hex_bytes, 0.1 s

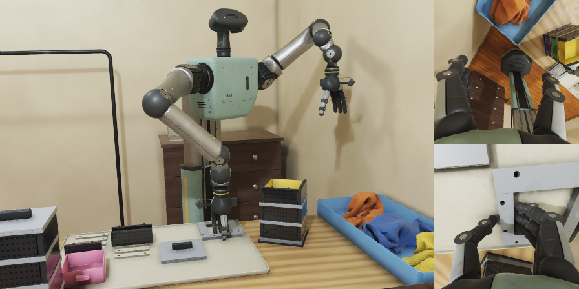R 2 583 1432, 0 100 3, -18 -3 98, 32, tips 0 -26 145, 23 24 147, 0 24 147, -23 24 147. L 476 162 1693, 0 100 0, -72 0 -69, 126, tips 0 76 145, 23 -74 147, 0 -74 147, -23 -74 147. Base. Camera 607, -1 17 99, 100 3 0

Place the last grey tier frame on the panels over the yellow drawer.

800800800800800800D018008108008007ED8008007EE8008007EE800800800800800800800000800800800800800800800800800800800800800800800
